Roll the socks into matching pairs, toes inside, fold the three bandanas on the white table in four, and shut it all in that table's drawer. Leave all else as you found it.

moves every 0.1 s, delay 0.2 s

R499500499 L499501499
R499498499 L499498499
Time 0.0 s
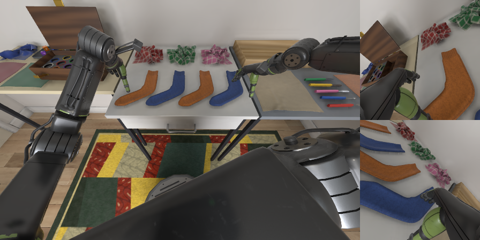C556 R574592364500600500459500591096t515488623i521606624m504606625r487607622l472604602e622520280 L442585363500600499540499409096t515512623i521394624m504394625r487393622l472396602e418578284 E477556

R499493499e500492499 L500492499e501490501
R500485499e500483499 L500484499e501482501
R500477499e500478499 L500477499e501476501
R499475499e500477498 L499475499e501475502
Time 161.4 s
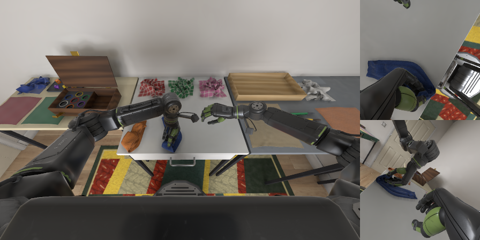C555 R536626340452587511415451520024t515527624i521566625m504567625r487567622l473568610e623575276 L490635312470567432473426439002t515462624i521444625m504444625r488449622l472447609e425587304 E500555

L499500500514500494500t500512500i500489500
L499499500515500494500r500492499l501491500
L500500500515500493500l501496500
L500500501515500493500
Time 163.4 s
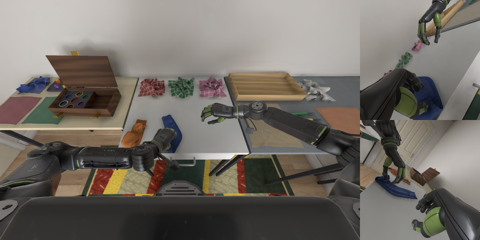C555 R536626340452587511415451520024t515527624i521566625m504567625r487567622l473568610e623575276 L492636315511596524461526412030t515476624i521431625m504431625r487430622l473428610e399596280 E500555

L500501499501500500500
hold
hold
L500499500t500507500i500494500m500493500r500494500l500493500
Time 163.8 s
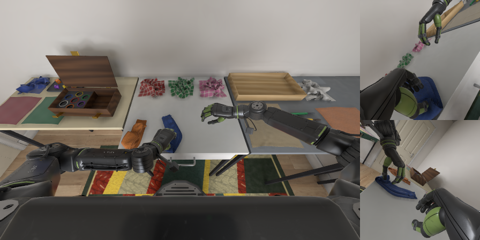C555 R536626341452587511415451520024t515527624i521566625m504567625r487567622l473568610e623575276 L492636315511596526461528412030t515476624i521431625m504431625r487430622l473428610e399596279 E500555

L500495500499500500500t500509500i500493500r500493500
L500492500t500509500
L499491499498500500500t500506500e501492508
L499491498496500501500t500501500
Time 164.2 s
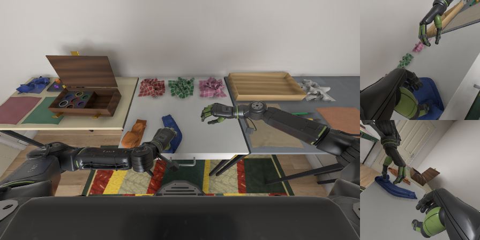C555 R536626340452587511415451520024t515527624i521566625m504567625r487567622l473568610e623575276 L492634315511596525461527412042t515482624i521425625m504425625r487424622l473422610e399596280 E500555

L499491498495500502500t500498500
L498492497495500503500
L498494496496500502500
L499497497
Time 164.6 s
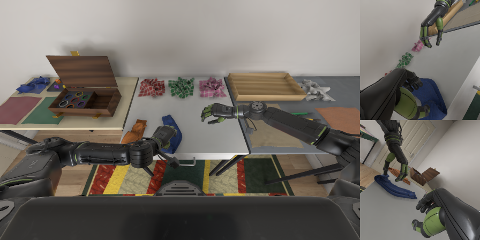C555 R536626340452587511415451520024t515527624i521566625m504567625r487567622l473568610e623575276 L491630314509598519460521411045t515484624i521424625m504424625r487423622l473422610e400594283 E500555

L499500498499500501500
hold
L500501499500500500500
hold
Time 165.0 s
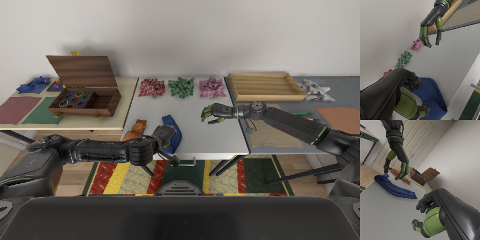C555 R536626340452587511415451520024t515527624i521566625m504567625r487567622l473568610e623575276 L491629314507598516460517410044t515483624i521424625m504424625r487423622l473422610e400593285 E500555

hold
L497501496499499500500t500503500i500497500m500497500r500497500l500497500
L495501493499498500500
L494500492498498501500
L494500491498498501500
L494501491498497501500
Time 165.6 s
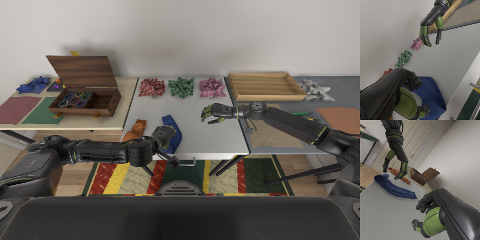C555 R536626340452587511415451520024t515527624i521566625m504567625r487567622l473568610e623575276 L490629312507599515461517409048t515485624i521422625m504422625r487421622l472419610e400593284 E500555

L494501490497497501500
L495501489497497501500
L496501489497496501500
L498502489497496501500
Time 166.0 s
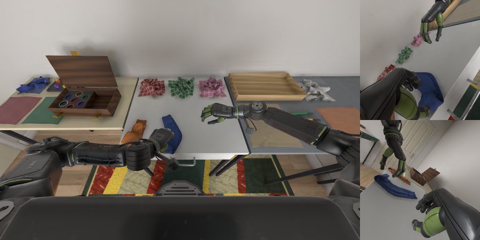C555 R536626340452587511415451520024t515527624i521566625m504567625r487567622l473568610e623575276 L488629308505599512465513407049t515485624i521421625m504421625r487420622l472419610e400593283 E500555

L499503490496496502500
L499506490496494502500
L499509492496493501500
L500511497
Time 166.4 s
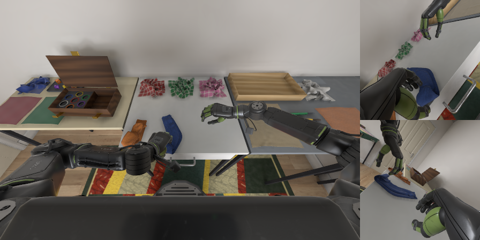C555 R536626340452587511415451520024t515527624i521566625m504567625r487567622l473568610e623575276 L487629304503600507470507405049t515485624i521421625m504421625r487420622l472419610e402596283 E500555

L500512504498498501500e502499502
L501512505e501498503
L501511505500500500500
L501510503
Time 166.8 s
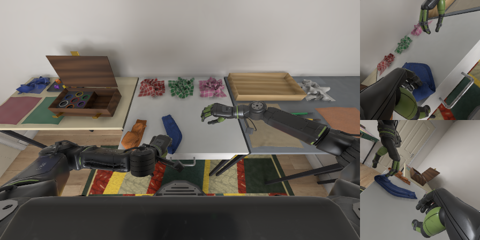C555 R536626340452587511415451520024t515527624i521566625m504567625r487567622l473568610e623575276 L487633303501600502476503403049t515486624i521421625m504421625r487420622l472419610e404598283 E500555

L500509501
L500508501501500499500
L499508501
L499505500501500500500
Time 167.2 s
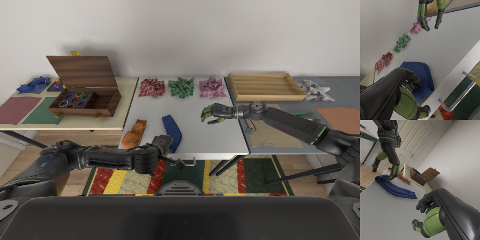C555 R536626340452587511415451520024t515527624i521566625m504567625r487567622l473568610e623575276 L488638304501600502476502403049t515485624i521421625m504421625r487420622l472419610e404599282 E500555

Lm500499501
hold
Lm500498501
L499503499500500500500i501499501
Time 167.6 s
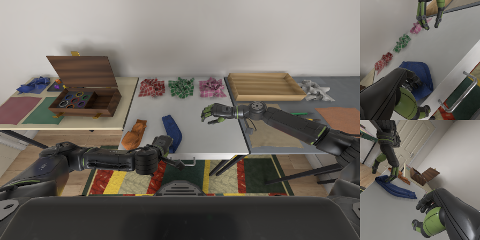C555 R536626341452587511415451520024t515527624i521566625m504567625r487567622l473568610e623575276 L488639305501600504476504403049t515486624i521421625m504422625r487420622l472419610e404599282 E500555

L498504496502500500500m499497501
L497506493505500499500
L496507490507500499500
L496507489508500498500
L496507489508500498500i500502499
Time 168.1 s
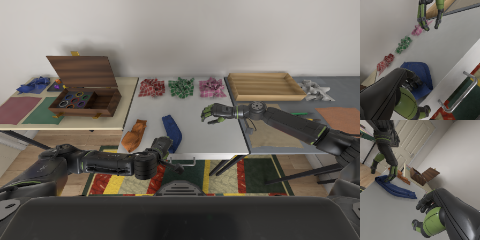C555 R536626341452587511415451520024t515527624i521566625m504567625r487567622l473568610e623575276 L487640304502599510477510403052t515486624i521419626m504419625r487420622l472419610e403600280 E500555

L496507489508500498500m500501500
L496507489508500498500i500503499m500502500
L497507490508500498500i500503500e495503490
L497507492508500498500m500503500e497502492
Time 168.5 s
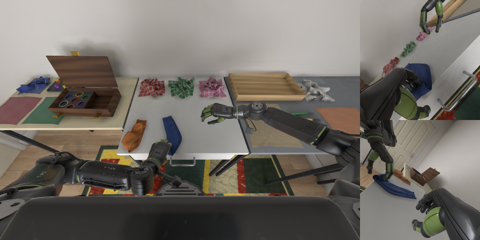C555 R536626341452587511415451520024t515527624i521566625m504567625r487567622l473568610e623575276 L486641301505597523477524406052t515486624i521419625m504418625r487420622l472419610e401602274 E500555

L498507493508500498500i500503500
L498506495506500498500
L499505496504500499500i500503500m500503500
L499505498
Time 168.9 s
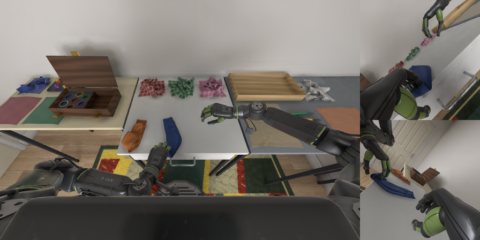C555 R536626341452587511415451520024t515527624i521566625m504567625r487567622l473568610e623575276 L486642299509593535478536410051t515486624i521420625m504419625r487420622l472419610e399604270 E500555

Li499503500m500503500
hold
Lm500503500
L499504499500500500500t500494500i500507500m500507500r500506500l500504500
L498505499502500499500t500488500i501512500m500512500r500512500l500510500
L498506499503501499500t500488500i501512500m500512500r500512500l500510500
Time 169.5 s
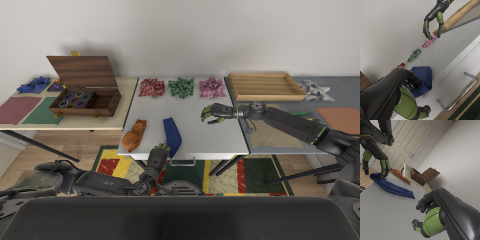C555 R536626341452587511415451520024t515527624i521566625m504567625r487567622l473568610e623575276 L486642298509592538478540411050t515486624i520421625m504420625r487420622l472419610e399605269 E500555

L498507500504501499500t500489500i500513500m501500500r500512500l500510499
L499507500505500499500i500502500m500500499r500504500l500507500
L499507500504500499500t500497499i500505499m500504500r500504500l500504500
L499506501t500498500m500505500r501505499l500504500
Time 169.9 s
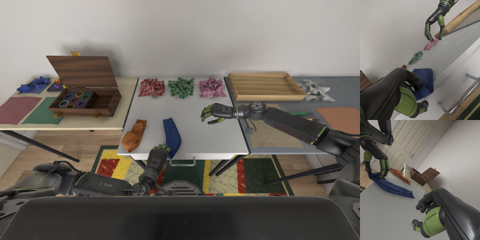C555 R536626341452587511415451520024t515527624i521566625m504567625r487567622l473568610e623575276 L486642299511589544478546414030t515474624i521429626m504428625r487432622l472430609e398604268 E500555

L500504502500500500500t500497500i500502499m500511500
L500504502t500498501i500501500m500511500
L500504502t500498500m500505500
L500504502t500495499i500504500m500501499r500501500
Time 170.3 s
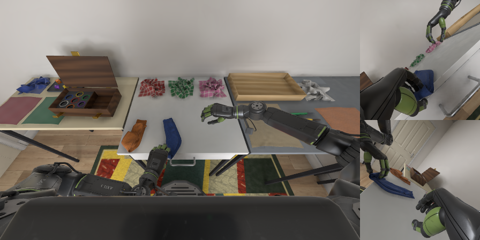C555 R536626341452587511415451520024t515527624i521566625m504567625r487567622l473568610e623575276 L486642300513586549479550416024t515470624i521431625m504430625r488436622l472435609e399605267 E500555

L500504502t501488496i499509498m500503498r500501500l500501500
L500503503t501484494i499511497m500505498
L500502503
L499502502t501492497
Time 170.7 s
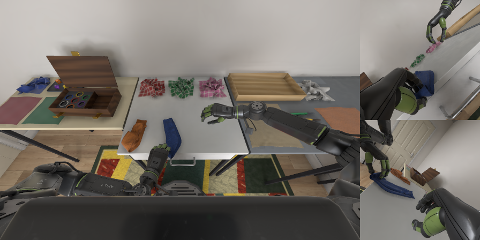C555 R536626341452587511415451520024t515527624i521566625m504567625r487567622l473568610e623575276 L487641301512586549479550416016t516464623i521434625m504433625r488438621l472436609e399605267 E500555

L499502501495500501500
L499501501492499502500i500506499
L499500501489499503500e503496512
L500500501486500504500t501493498
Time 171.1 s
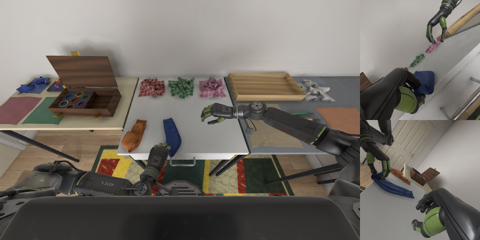C555 R536626341452587511415451520024t515527624i521566625m504567625r487567622l473568610e623575276 L487641302512588546479548415007t516458621i521436624m504436624r488438621l472437609e399604268 E500555

L500500501485500504500i500507498r500501500
L499500501484500504500m500503500
L499500501483500504500t501492497l500501500
L500500501483500504500r500501500
